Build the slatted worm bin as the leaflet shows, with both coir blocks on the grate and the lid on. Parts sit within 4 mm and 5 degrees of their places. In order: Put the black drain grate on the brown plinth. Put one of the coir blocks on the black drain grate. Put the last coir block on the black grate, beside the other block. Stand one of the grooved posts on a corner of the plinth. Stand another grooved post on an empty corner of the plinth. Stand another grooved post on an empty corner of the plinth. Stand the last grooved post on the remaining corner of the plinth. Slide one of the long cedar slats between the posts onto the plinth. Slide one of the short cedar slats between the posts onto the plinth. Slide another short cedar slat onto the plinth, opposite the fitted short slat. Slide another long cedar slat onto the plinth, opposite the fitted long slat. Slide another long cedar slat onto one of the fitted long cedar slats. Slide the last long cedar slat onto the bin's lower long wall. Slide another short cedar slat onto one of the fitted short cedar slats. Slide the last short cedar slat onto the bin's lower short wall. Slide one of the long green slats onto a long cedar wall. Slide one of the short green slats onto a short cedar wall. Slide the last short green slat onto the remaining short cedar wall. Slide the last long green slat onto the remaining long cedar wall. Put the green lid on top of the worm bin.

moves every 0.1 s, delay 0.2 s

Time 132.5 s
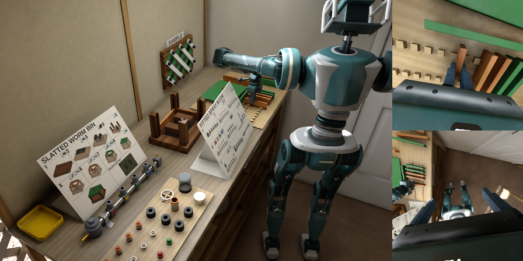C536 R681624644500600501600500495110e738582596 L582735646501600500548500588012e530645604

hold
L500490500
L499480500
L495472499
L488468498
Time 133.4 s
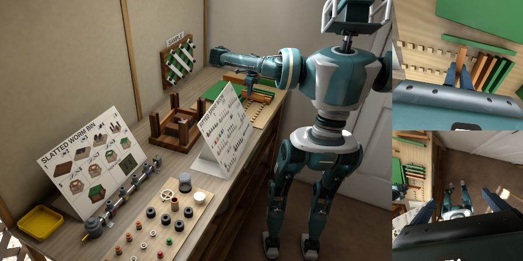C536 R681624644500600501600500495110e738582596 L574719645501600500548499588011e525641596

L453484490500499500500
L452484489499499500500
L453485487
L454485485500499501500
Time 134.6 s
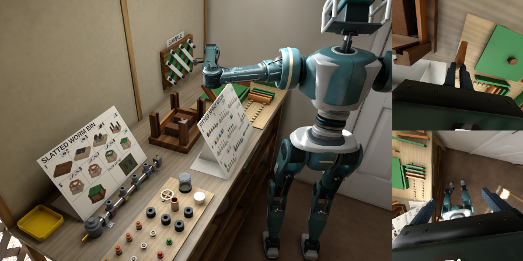C536 R681624644500600501600500495110e738582596 L515697625501600501544499590011e516644550

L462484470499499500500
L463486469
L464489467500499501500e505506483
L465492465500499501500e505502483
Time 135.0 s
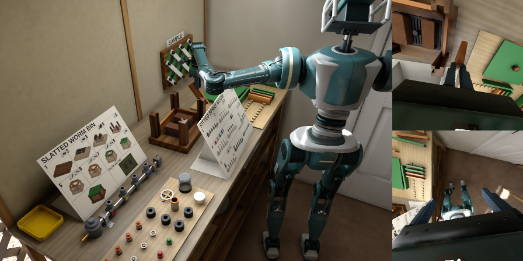C536 R681624644500600501600500495110e739582597 L498690612501600501543499590011e518646541

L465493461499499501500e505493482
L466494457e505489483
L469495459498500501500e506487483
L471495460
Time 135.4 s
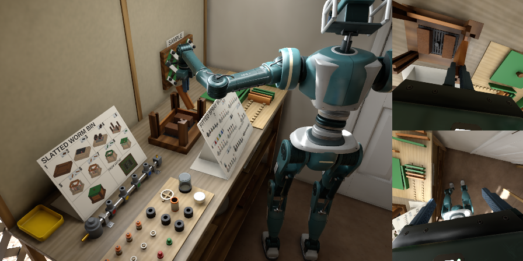C536 R681624644500600501600500495110e738582596 L483687596501600502541498591011e521646533

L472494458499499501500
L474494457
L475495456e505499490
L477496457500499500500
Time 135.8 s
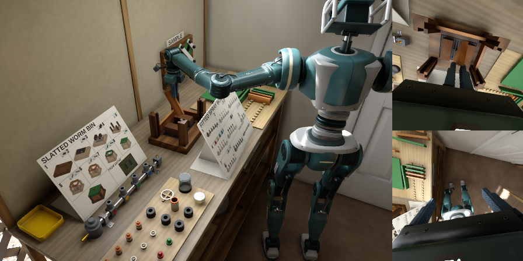C536 R681624644500600501600500495110e738583596 L471684578500600501541499591011e523642526

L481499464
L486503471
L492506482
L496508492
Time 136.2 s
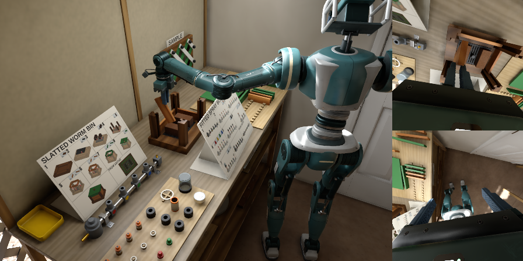C536 R681624644500600501600500495110e738582596 L461683561501600501540498592011e525641523

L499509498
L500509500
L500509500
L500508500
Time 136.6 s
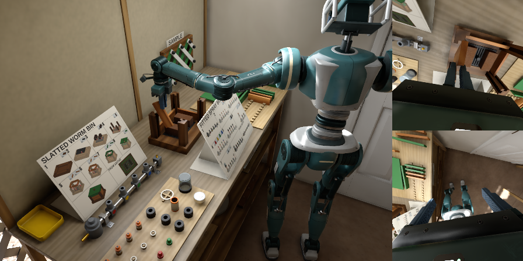C536 R681624644500600501600500495110e738582596 L460687557500600501540499592011e526641522

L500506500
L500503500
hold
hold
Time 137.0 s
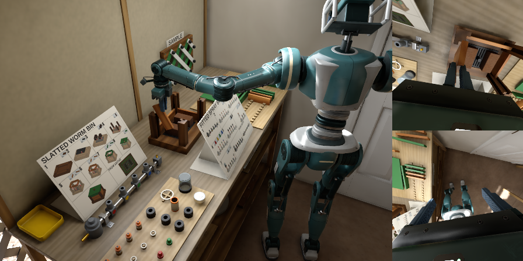C536 R681624644500600501600500495110e738582596 L460690557500600501540499592011e526642522

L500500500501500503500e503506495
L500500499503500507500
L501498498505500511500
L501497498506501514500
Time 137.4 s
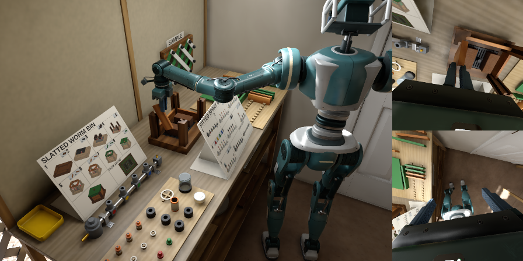C536 R681624644500600501600500495110e738582596 L460690557497600502540499592011e527643521

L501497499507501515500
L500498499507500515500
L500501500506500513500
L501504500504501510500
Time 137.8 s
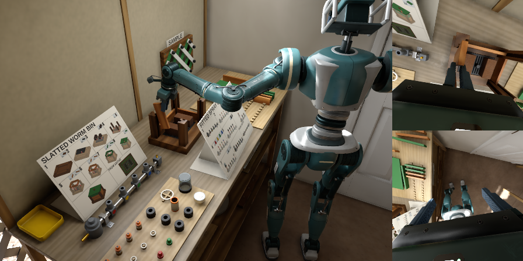C536 R681624644500600501600500495110e738582596 L460689556476596511541500591011e534647510

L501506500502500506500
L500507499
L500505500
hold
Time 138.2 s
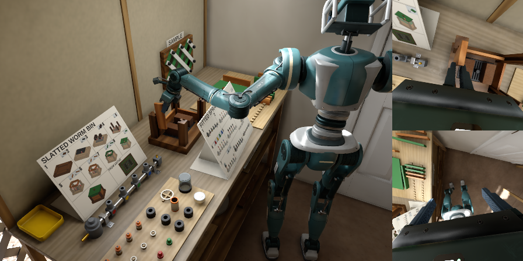C536 R681624644500600501600500495110e738582596 L460691556464592516541500591011e541651504

L500501500e500504501
L500502500
hold
hold
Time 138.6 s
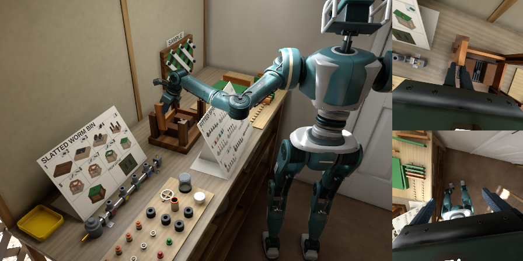C536 R681624644500600501600500495110e738582596 L460692556464592516541500591011e541653504

hold
Le499492499
Le500480496
Le499470496
Re499501500 L500499500e500468497
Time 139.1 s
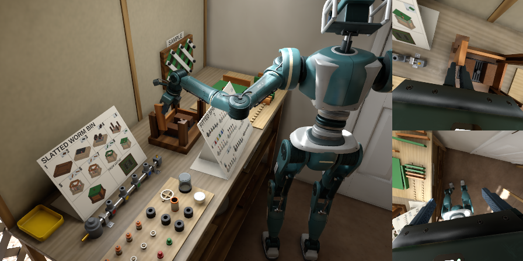C536 R681624644500600501600500495110e738582596 L460692556464592516541500591011e541652504

Le500468500
Le500468501
L500500499e499467504
Le499468506
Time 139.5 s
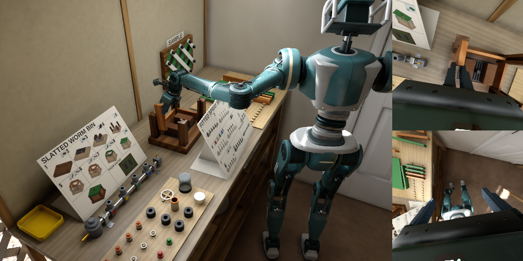C536 R681624644500600501600500495110e738582596 L460692556464592516541500591011e541638503

Le499469508
Le499472509
Le499482507
hold
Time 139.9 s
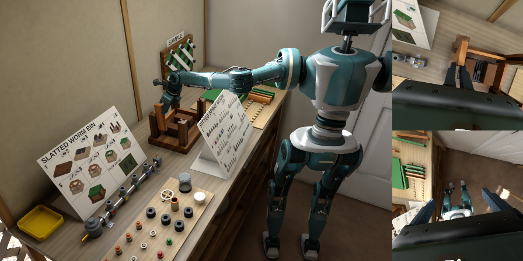C536 R681624644500600501600500495110e738582596 L460692556464592516540500591011e540624506

hold
L500504500500501500500
L500509500
L499510500
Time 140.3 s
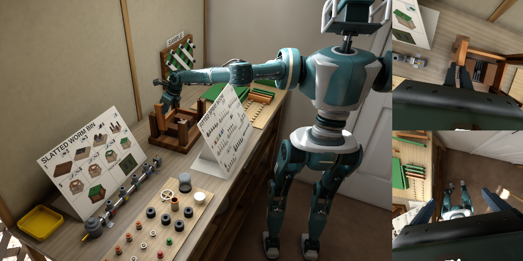C536 R681624644500600501600500495110e738582596 L460692556464592516540500591011e540620507

L500509500
L500509500
L500513500
L500519500
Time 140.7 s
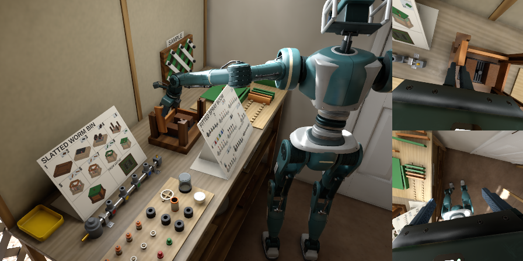C536 R681624644500600501600500495110e738582596 L460696556464592516541500591011e539621508

L500524500
L500531500
L500536500
L502544500e490520507
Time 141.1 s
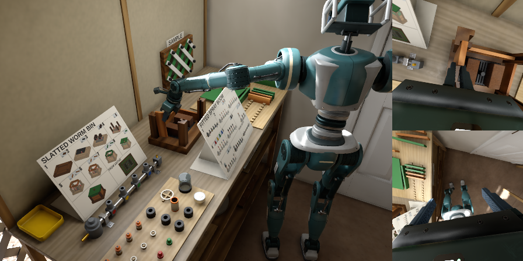C536 R681624644500600501600500495110e738582596 L460704556464592516541500591011e537624509

L498553503e488526509
L499550502
L497503500500500500500
hold
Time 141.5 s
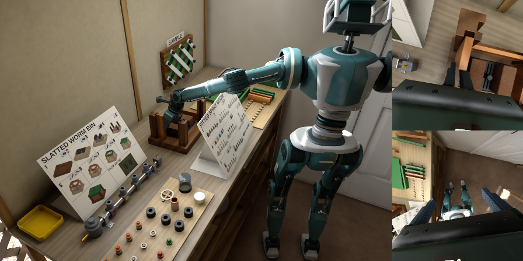C536 R682624644500600501600500495110e738582596 L460715556460590518541500591011e535629510

R498499500
hold
hold
L499495501
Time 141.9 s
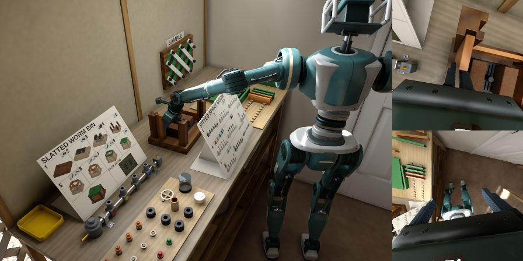C536 R681624643500600501600500495110e738582596 L460715556460590518541500591011e535629510

L499485501
L500471500
L501462499
L500459499e509486494
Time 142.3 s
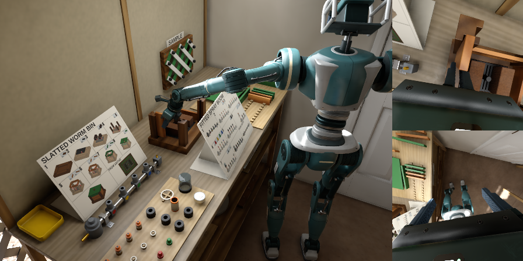C536 R680624644500600501600500495110e738582596 L459711556460590517541500591011e536627509

L500461500e509488494
L500468500e506490497
L500478500
L500492500
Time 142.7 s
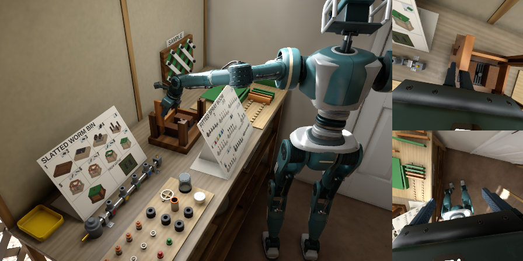C536 R681624643500600501600500495110e738582596 L459694556460590518541500591011e540621507

L499503500
L499507500
L500505500
hold
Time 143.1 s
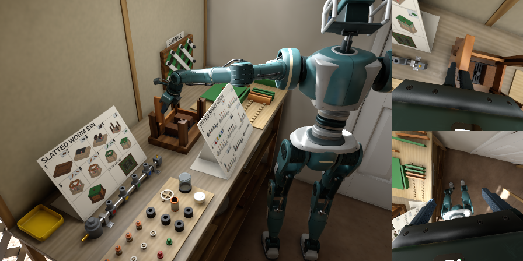C536 R681624644500600501600500495110e738582596 L459691556460590518541500591011e541619507

L500501501
L500501501
L500501500
hold
